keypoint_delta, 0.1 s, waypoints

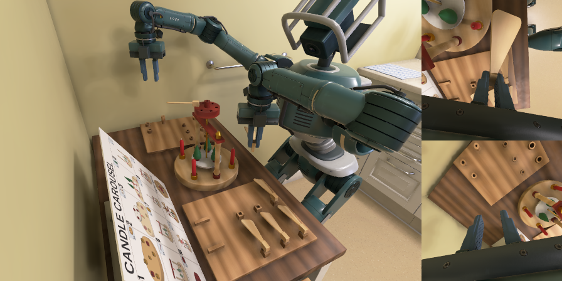R -210 296 849, 0 100 0, 100 0 -9, 30. L 139 405 600, 0 100 -4, 100 0 0, 11. Base. Camera 1388, 1 55 83, 100 -2 0

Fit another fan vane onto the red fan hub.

R500500500 L461432562492501498504501514 B500500500
